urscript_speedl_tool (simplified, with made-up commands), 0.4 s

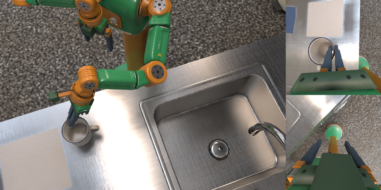R -154 843 518, 0 100 0, -90 0 44, 80. L -242 904 256, -39 87 -29, -44 10 89, 8. Camera 1925, 0 93 36, 100 0 0

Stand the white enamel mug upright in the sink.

right: speedl(in_tool([-0.001, -0.003, 0.000, 0.00, 0.00, 0.00]), a=5)
right: rq_move(0)
left: speedl(in_tool([-0.167, -0.096, -0.093, 0.18, -0.04, -0.36]), a=5)
left: rq_move(255)
